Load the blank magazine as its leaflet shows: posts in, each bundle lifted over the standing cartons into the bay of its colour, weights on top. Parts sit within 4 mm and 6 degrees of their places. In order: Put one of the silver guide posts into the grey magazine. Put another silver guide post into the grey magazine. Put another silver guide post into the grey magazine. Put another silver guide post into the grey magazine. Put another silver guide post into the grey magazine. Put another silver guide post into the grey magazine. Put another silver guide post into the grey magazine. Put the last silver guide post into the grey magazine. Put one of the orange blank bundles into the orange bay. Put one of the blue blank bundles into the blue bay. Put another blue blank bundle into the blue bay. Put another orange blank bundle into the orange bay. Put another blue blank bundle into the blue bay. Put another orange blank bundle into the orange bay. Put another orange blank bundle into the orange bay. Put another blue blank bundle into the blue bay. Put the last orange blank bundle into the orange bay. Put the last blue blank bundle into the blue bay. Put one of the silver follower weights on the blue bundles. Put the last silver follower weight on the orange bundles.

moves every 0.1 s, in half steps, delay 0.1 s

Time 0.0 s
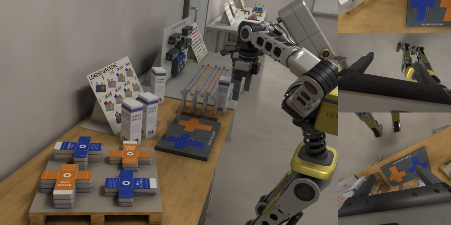C523 R584607612500600500449500414110e628562668 L571597538500600500550500586110e610559479

hold
B502500505
B505500518
B510500535
B515501550
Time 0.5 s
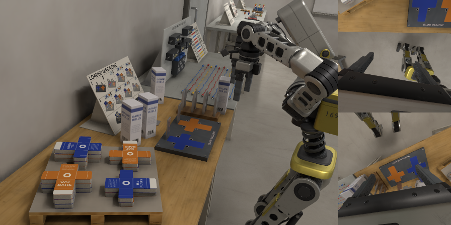C523 R582607610500600500453500412110e626562668 L572597535500600500547500588110e612559478

R498500499 L499500497 B519501560
B520501565
R499500497 B519501565
R501500498 B517501559
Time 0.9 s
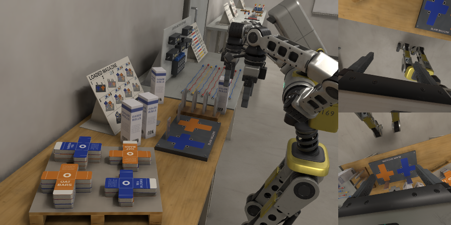C523 R570607598500600500469500405110e604562663 L574597522500600500530500595110e623559474

B514501547
B510500532
R501500503 L501500503 B504500515
L501500503
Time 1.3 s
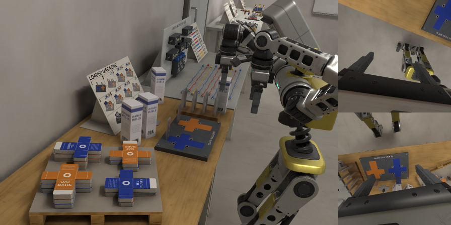C523 R564607588500600500482500402110e587562656 L577597514500600500518500598110e633559472

hold
hold
hold
hold
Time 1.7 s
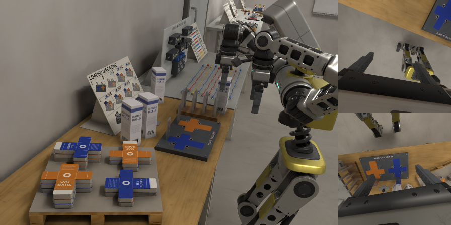C523 R564607588500600500482500402110e586562656 L577597514500600500518500598110e634559472

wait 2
L496502495502498501500
L489506483502494504500
L482512469504488508500e499536476
L474520459507484512500e495554468
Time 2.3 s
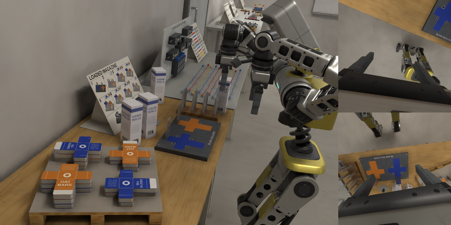C523 R564607588500600500482500402110e586562656 L576598512498600501516499599110e634560471

L464528453507480512500e491566463
L455536452507478512500e481574464
L448546456507478512500e470582466
L439552465507480512500e457586471
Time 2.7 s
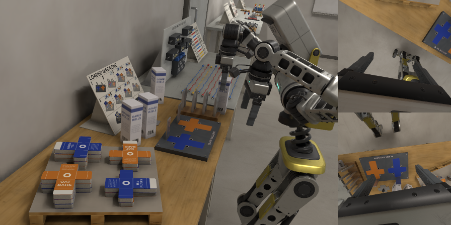C523 R564607588500600500482500402110e586562656 L569604503490599506502494600110e632574463

L429554477504482512500e445586478
L423554493500484512500e431580488
L421548508497488512500e423570497
L420538519494490513500e420556509
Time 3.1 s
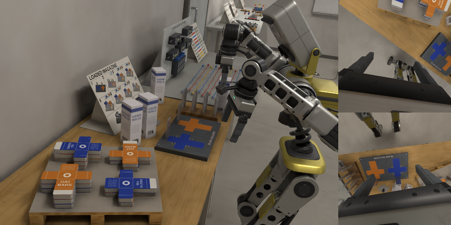C523 R564607588500600500482500402110e586562656 L554615497480598507489490599110e620593458

L422528528491494513500e420544517
Re500496500 L429518535488496514500e425528520
L438508536488496514500e434516521
L449500534488498514500e446508520
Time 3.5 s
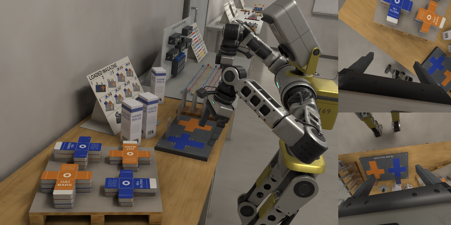C523 R564607588500600500482500402110e586562656 L537622503471596501484495599110e602603462

L464500526491500511500e461502515
L477498516495500508500e477496509
L490498508e492500504
hold
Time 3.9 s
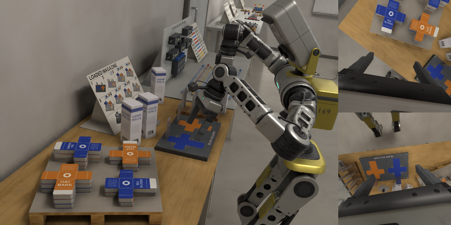C523 R564607588500600500482500402110e586562656 L529622509463593494484500599110e593603466

hold
hold
R502506516500498500460
R504512534500496500460
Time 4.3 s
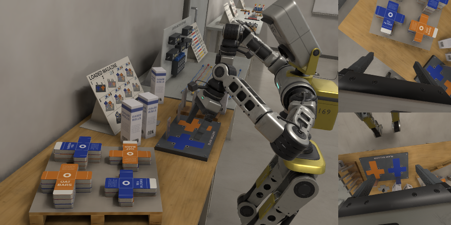C523 R564607588500600500482500402110e586562656 L529622509463593494484500599110e593603466

R508520558500492500460
R511528579500488500466
R512534591500488500500
R512534599500488500500
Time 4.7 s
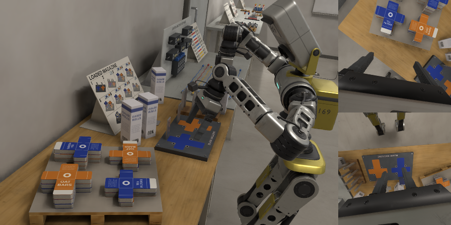C523 R566611600500600500488500401036e588566668 L529622509463593494484500599110e593603466

R512536601501486498500e540532588
R515536601501486498500
R513536600502486501500
R513536600502486501500
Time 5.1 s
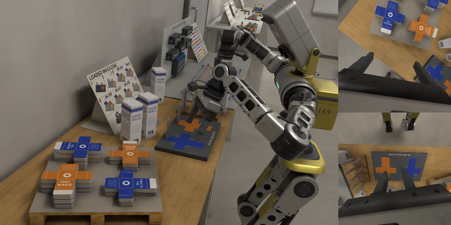C523 R569619622500600499498499400036e597574688 L529622509463593494484500599110e593603466

R513536600501486498500
R512536601501486498500e570538561
R512536601501486498500
R513534600500488500500
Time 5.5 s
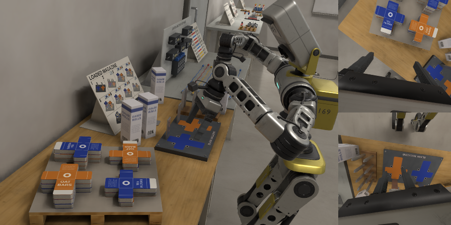C523 R572627644500600500509500400036e611583704 L529622509463593494484500599110e593603466

R513534600502488501500
R511536596502486501500
R511540579501488498500
R509546559501492498500
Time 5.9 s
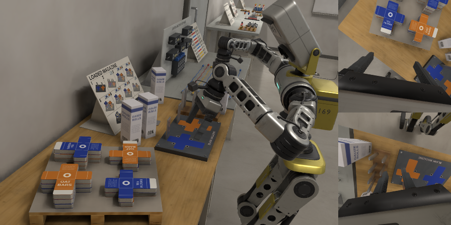C523 R575635666499600499519500402036e628592713 L529622509463593494484500599110e593603466

R506546535
R502544516502498501500
R499536504
R499526502
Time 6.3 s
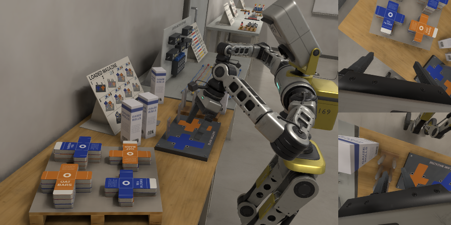C523 R576645674500600500522500403036e635597715 L529622509463593494484500599110e593603466

R500514500
hold
hold
hold
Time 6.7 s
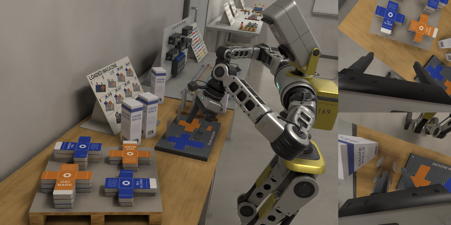C523 R576648675500600500523500403036e636598715 L529622509463593494484500599110e593603466

R500518500
R500538500
R500556500e498508499
R500564500e500504500
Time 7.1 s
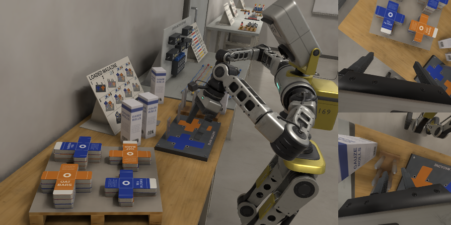C523 R576654675500600500523500403036e636599715 L529622509463593494484500599110e593603466

R500552500e496510499
R498534499e496512499
R498518499e502502501
R500506500
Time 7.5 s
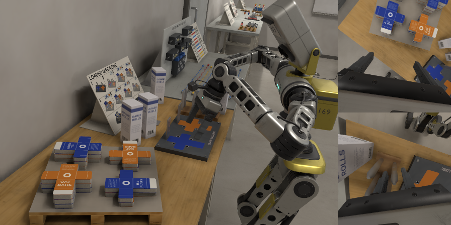C523 R576664674500600500523500403036e635601715 L529622509463593494484500599110e593603466

R500500500
R500500500500500500464
hold
hold
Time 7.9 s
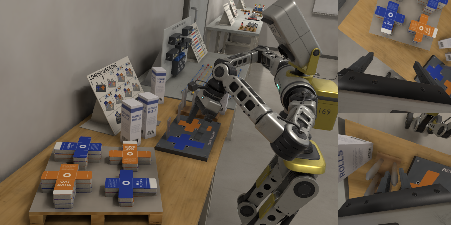C523 R576664674500600500523500403015e635601715 L529622509463593494484500599110e593603466

hold
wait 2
R500484500
R500466500
R497448493
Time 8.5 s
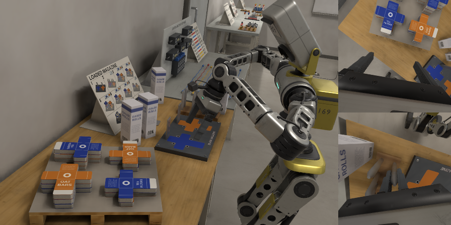C523 R576662675500600500523500403015e635601715 L529622509463593494484500599110e593603466

R491440485
R475452465
R462472444
R451486425 L498500499
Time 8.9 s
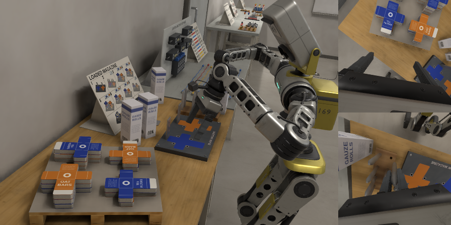C523 R572652669500600500523500403015e631598714 L529622509463593494484500599110e593603466

R443494412
R439496407e400482449
R439498407e404482439
R439496407
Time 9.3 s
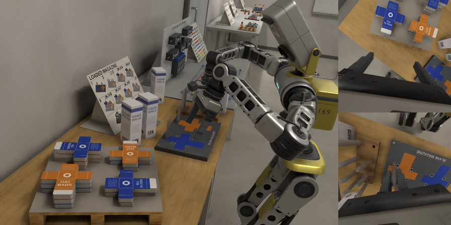C523 R560650650500600501523500403015e610594705 L528622509463593494484500599110e593604466

R439496407
R439496407
R439498407
R439498407
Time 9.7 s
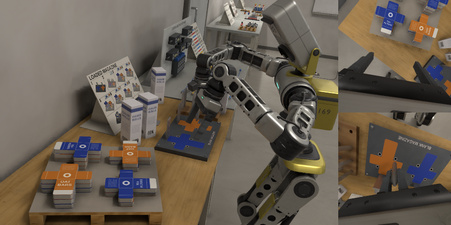C523 R546649630500600501523500403015e591593689 L528622509463593494484500599110e593603466

R439496407
R439496407
R438496409
R440496413
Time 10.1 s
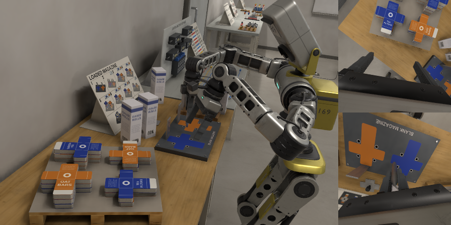C523 R533649609501600500522500403015e578593668 L528622509463593494484500599110e593603466

R446500419
R455512434
R464524453
R479534474
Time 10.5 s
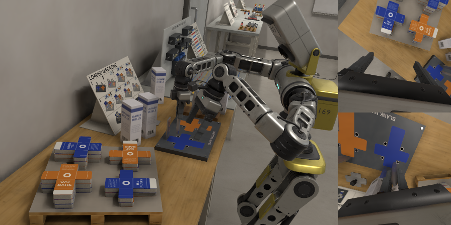C523 R522650593501600500522500403015e573595645 L528622509463593494484500599110e593603466

R489538491
R496532499
R499524502
R499514502
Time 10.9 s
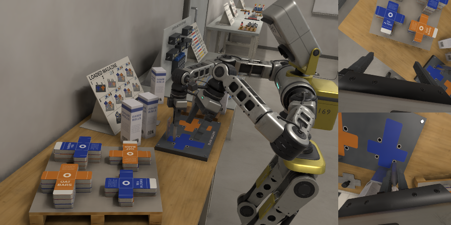C523 R520657590500600500523500403015e573599639 L528622509463593494484500599110e593603466

hold
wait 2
R500502500
R500506500
R499510502
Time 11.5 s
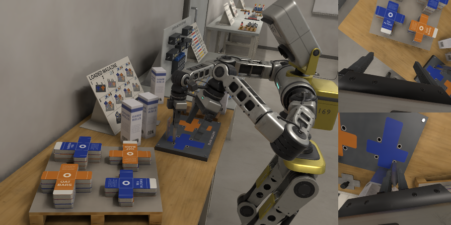C523 R520659590500600500523500403015e573600639 L528622509463593494484500599110e593603466

R499510502
R500510500
R500510500
R500510500
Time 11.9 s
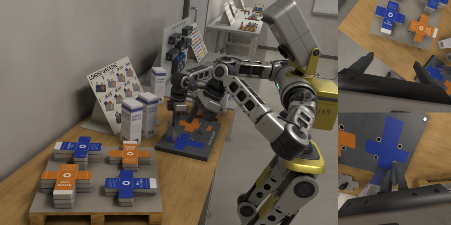C523 R520661590500600500523500403015e573601639 L528622509463593494484500599110e593603466

R500510500
R500510500
R500512500
R500508500
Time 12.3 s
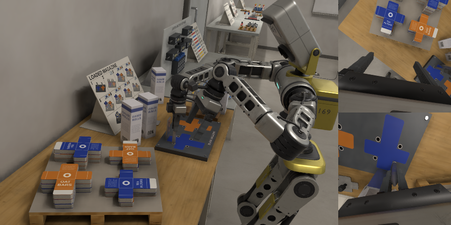C523 R520663590500600500523500403015e573603639 L528622509463593494484500599110e593603466

hold
R500500500
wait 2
R500500500498500499512
hold
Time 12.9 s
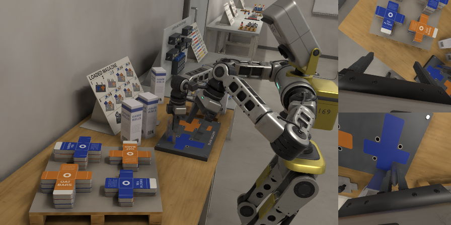C523 R520664590500600500523500403015e573603639 L528622509463593494484500599110e593603466

R500500500500500500500
hold
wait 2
R500484500
R500464500
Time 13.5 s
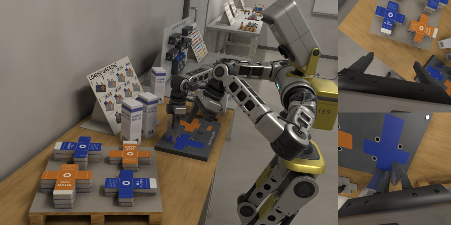C523 R520664590500600500523500403027e573603639 L528622509463593494484500599110e593603466

R502440504
R505424511500500500509
R511426527
R519438544e507456555
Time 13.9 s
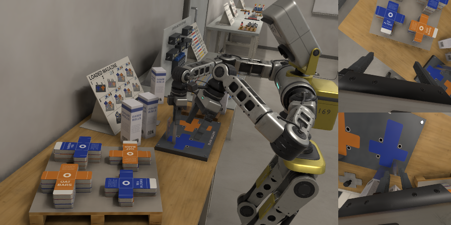C523 R520652591500600500523500403035e573597641 L528622509463593494484500599110e593603466

R531448566e512460580
R539456583
R543468595
R547480600
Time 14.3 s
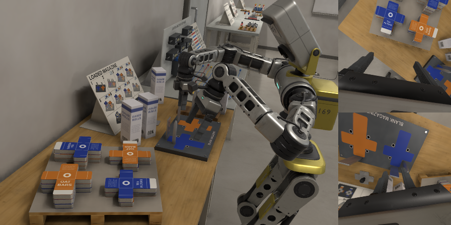C523 R526640605499600500523500403036e576589658 L528622509463593494484500599110e593603466

R547492600
R547498600
R548500601
R547500603
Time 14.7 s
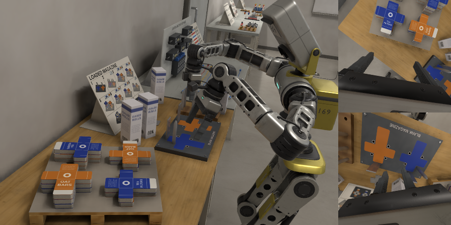C523 R537638626499600499523500403036e585588680 L528622509463593494484500599110e593603466

R546502602
R547502600
R547502600e575504564
R547500600
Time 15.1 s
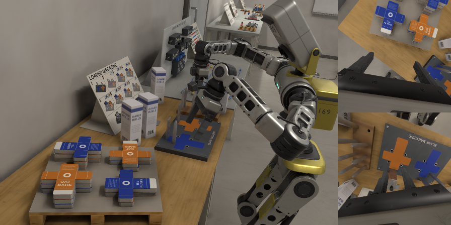C523 R547638649499600499523500403036e600590698 L528622509463593494484500599110e593603466

R546500597
R542502592
R535510578
R527520561
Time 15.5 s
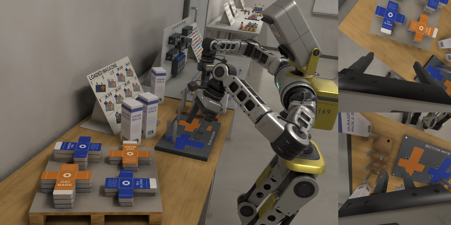C523 R557638670500600499523499403036e617592709 L529622509463593494484500599110e593603466

R516534537
R508542517
R504536505
R502528501
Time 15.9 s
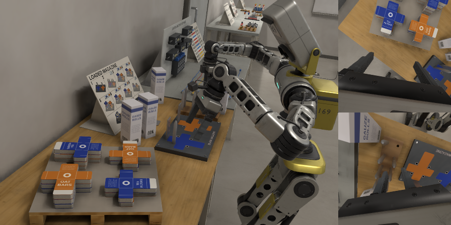C523 R561644679500600499523499403036e625596712 L529622509463593494484500599110e593603466

R500514500
hold
R500500500
hold
R500504500
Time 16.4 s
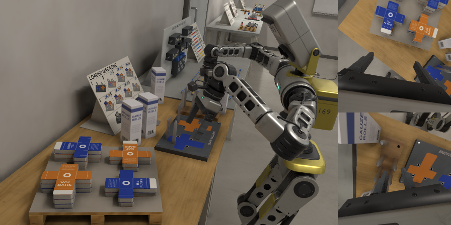C523 R562648679500600500523500403036e625597713 L528622509463593494484500599110e593603466

R500520500
R500538500
R500556500
R500564500e500512500
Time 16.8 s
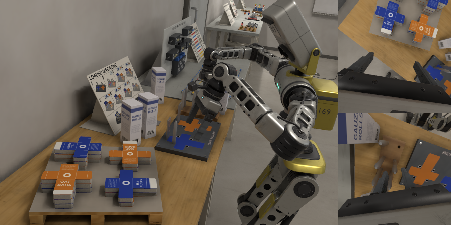C523 R562654679500600500523500403036e625599713 L528622509463593494484500599110e593603466

R500554500
R498534499
R500518500
R500506500
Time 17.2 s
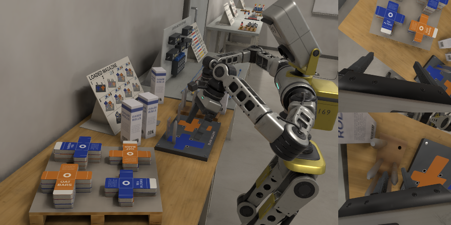C523 R562664679500600500523500403036e625601712 L528622509463593494484500599110e593604466

hold
R500500500500500500464
hold
hold
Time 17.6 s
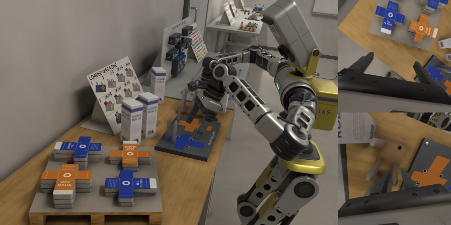C523 R562665679500600500523500403019e625601713 L528622509463593494484500599110e593604466

hold
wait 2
R500484500
R500466500
R499448494
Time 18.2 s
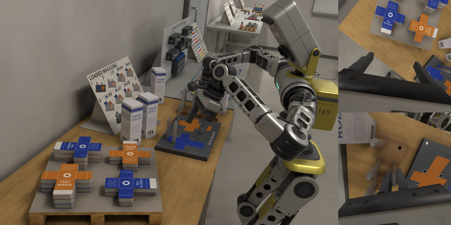C523 R562663679500600500523500403015e625601713 L528622509463593494484500599110e593604466

R495440485
R489452462
R482472440
R477486418
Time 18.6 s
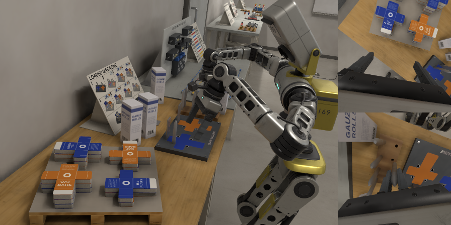C523 R560652675500600500523500403015e623598712 L529622509463593494484500599110e593604466

R473492403e428486464
R470496396e421482453
R471498395
R473498396
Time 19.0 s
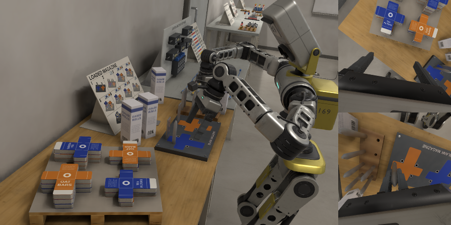C523 R555650655500600500523500403015e607595704 L529622509463593494484500599110e593604466

R472496398
R473496396
R471496395
R471496395
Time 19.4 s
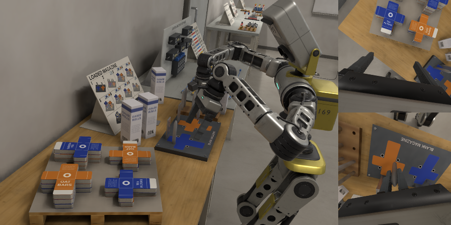C523 R548650632500600500523500403015e591594690 L528622509463593494484500599110e593604466

R470496396
R472496398e453490407
R472496398
R472498400
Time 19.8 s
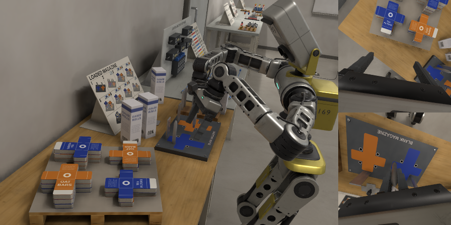C523 R542649609501600500523500403015e579593671 L528622509463593494484500599110e593604466

R476502410
R480512429
R484524449
R490534472
